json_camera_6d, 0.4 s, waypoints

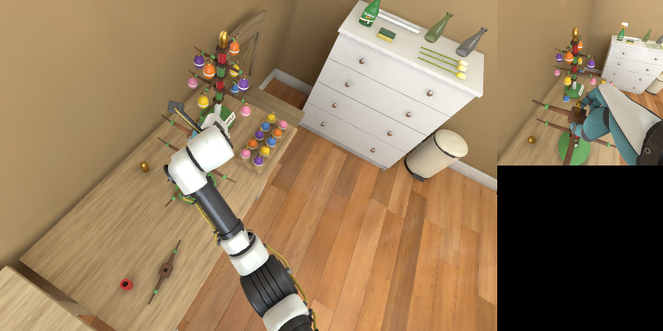R -142 -85 715, -58 17 79, 50 -70 51, 17, tips 15 25 124, 15 69 125, 6 45 63, -10 42 56, -22 42 51. Base. Camera 904, 16 -51 -84
{"arm": {"position": [-0.142, -0.085, 0.715], "rotation": [-0.642, -0.693, -0.327, 0.496, -0.701, 0.512], "gripper": 0.017, "thumb": [0.015, 0.025, 0.124], "index": [0.015, 0.069, 0.125], "middle": [0.006, 0.045, 0.063], "ring": [-0.010, 0.042, 0.056], "little": [-0.022, 0.042, 0.051]}, "base": [0.000, 0.000, 0.000]}

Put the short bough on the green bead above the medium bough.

{"arm": {"position": [-0.144, -0.076, 0.728], "rotation": [-0.649, -0.685, -0.332, 0.483, -0.707, 0.516], "gripper": 0.002, "thumb": [0.015, 0.035, 0.121], "index": [0.016, 0.058, 0.122], "middle": [0.006, 0.044, 0.063], "ring": [-0.010, 0.042, 0.056], "little": [-0.021, 0.041, 0.051]}, "base": [0.000, 0.000, 0.000]}
